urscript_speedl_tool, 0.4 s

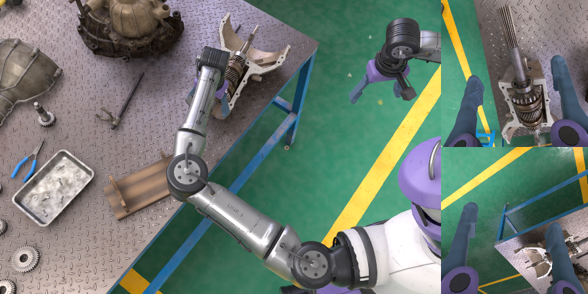R 367 999 649, 0 100 0, -99 0 -13, 100. L -65 1170 734, -12 99 3, -90 -12 43, 100. Camera 2168, -2 89 45, 100 3 0

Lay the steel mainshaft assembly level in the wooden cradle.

speedl(in_tool([0.000, 0.000, 0.000, 0.00, 0.00, 0.00]), a=5) # right
rq_move(0) # right
speedl(in_tool([0.002, 0.003, 0.153, 0.00, 0.00, 0.02]), a=5) # left
rq_move(124) # left
